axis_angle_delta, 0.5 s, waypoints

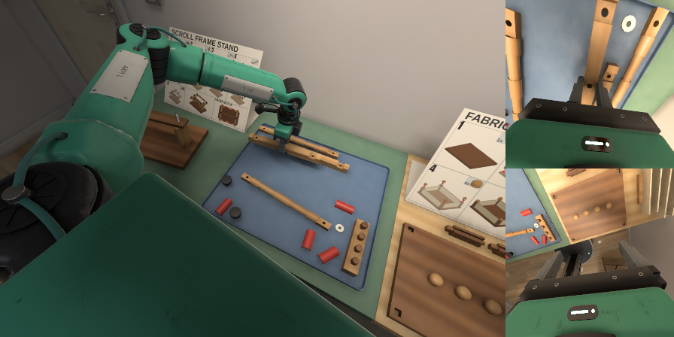R 462 -320 388, 0 0 -100, 0 -100 0, 110. L 617 283 60, 0 0 -100, 98 20 0, 23. Base. Head 37 53. Camera 116 44 652, 48 36 -80, 60 -80 0

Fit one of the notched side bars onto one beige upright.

right position: -0.1 0.1 0.0; rotation: -0.56 -0.83 -0.08 0.1
left position: -5.4 8.5 9.5; rotation: 0.01 0.01 1.00 33.3; gripper: 0.0
base: 0.0 0.0 0.0
head: -0.1 0.0
